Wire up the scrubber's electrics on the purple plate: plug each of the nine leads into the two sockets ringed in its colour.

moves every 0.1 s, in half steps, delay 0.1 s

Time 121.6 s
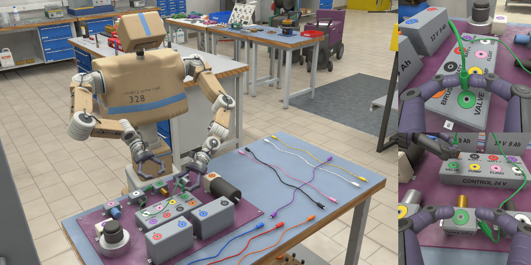C526 R444707572553549431421499439026t500479630i500521631e374643575 L472702543446540426419500559006t500512628i500489630e521660649

R491446468508492502500e458432486 L487372482487510509500
R488446463505494504500 L487368482485510508500
R482450463505496506500 L487370488485508508500
R476454462506498508500 L488366490485508508500
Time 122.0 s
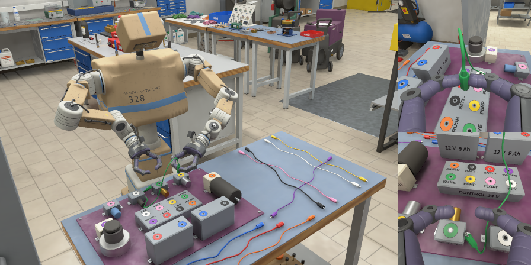C526 R442697565556553437425501434026t500479630i500521631e365631572 L469677539439531427423500564006t500512628i500489630e523651646

R468458461505500510500 L487368494486506506500
R464464460507502512500 L488370499488504505500
R459470463509504513500 L489368503488502505500e503442488
R456474466509506513500 L491368504488502507500e501440490
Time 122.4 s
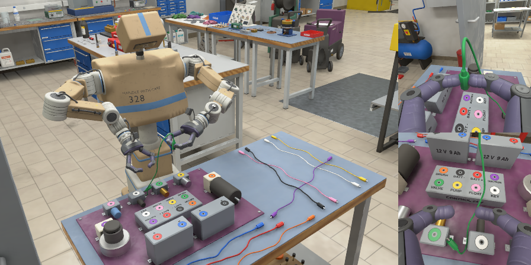C526 R436689557553560440425499434026t500479630i500521631e355621572 L466650537435521427426504567006t500512628i500489630e524641643

R449476466509506513500 L492366506486500506500
R446478470509506513500 L491370510486500506500
R443478473511508514500 L490368512486500506500
R442478477511508514500 L490366514485498508500
